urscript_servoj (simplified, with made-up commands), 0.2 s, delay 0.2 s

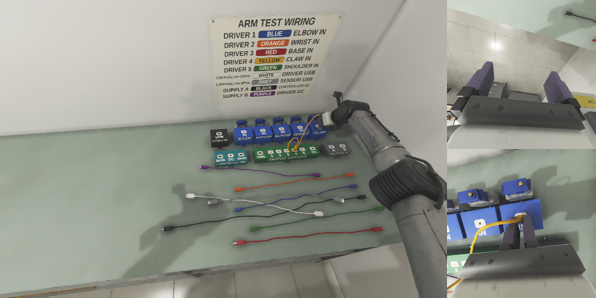R joints 72 40 -67 28 81 -52 -12, 733 -562 912, 52 -3 -85, -7 -100 0, 11. L joints 159 76 -126 128 121 -106 52, 311 365 1218, 0 0 -100, 0 -100 0, 94. Torso joints 329. Base. Head -10 52. Camera 234 -13 1472, 61 -11 -79, -17 -98 0
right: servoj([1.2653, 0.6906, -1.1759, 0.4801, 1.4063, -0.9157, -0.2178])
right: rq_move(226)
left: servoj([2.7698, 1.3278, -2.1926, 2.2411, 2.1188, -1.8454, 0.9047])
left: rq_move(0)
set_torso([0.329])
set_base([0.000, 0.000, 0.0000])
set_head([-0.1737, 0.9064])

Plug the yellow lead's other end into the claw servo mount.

right: servoj([1.2452, 0.6877, -1.1745, 0.4817, 1.4038, -0.9054, -0.2142])
right: rq_move(255)
left: servoj([2.7719, 1.3297, -2.1919, 2.2413, 2.1200, -1.8494, 0.9046])
set_base([0.000, 0.000, -0.0003])
set_head([-0.1725, 0.9064])
